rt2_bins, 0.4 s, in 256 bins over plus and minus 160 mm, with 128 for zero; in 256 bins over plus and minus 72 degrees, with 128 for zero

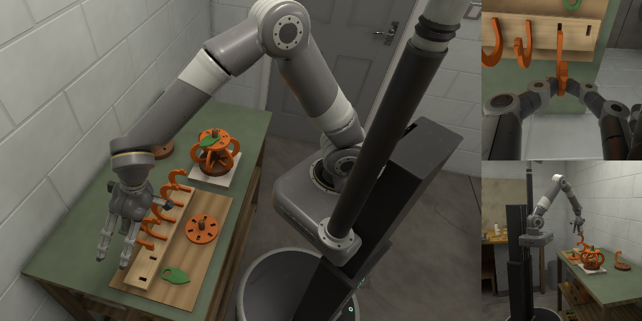R 332 514 216, 12 15 -98, -57 82 5, 3, tips 0 -15 176, 30 112 167, 0 12 178, -30 112 167. Base. Camera -196 623 971, 50 -48 -72, -66 -75 4

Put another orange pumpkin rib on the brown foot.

0 150 109 188 128 128 101 255 128 128 128 128 121 131 128 128 128 128 125 130 128 128 128
